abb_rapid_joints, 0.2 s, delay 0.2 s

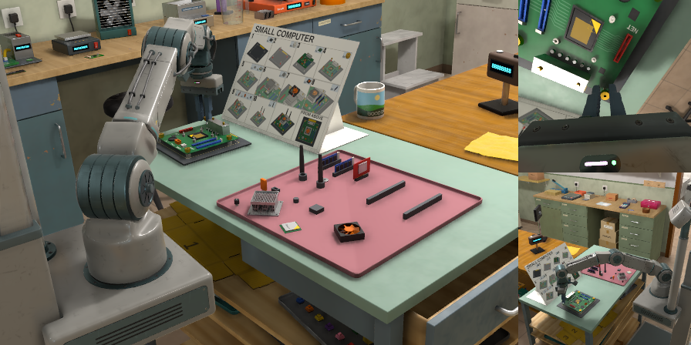R joints -44 60 11 45 -10 76 -161, 523 520 49, 0 1 -100, -55 84 0, 13. Torso joints 412. Base. Camera -264 -983 626, 49 77 -41, 83 -56 -6
MoveAbsJ [-44.1,59.8,11.3,44.9,-9.9,75.6,-161.0], vmax, fine, tool0;
g_MoveTo 13.4;
Set_torso [412.4];
Set_base [0.0,0.0,0.0];

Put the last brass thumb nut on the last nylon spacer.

MoveAbsJ [-43.9,60.0,11.4,46.0,-10.0,74.5,-161.0], vmax, fine, tool0;
g_MoveTo 0.0;
Set_base [0.1,0.0,0.0];
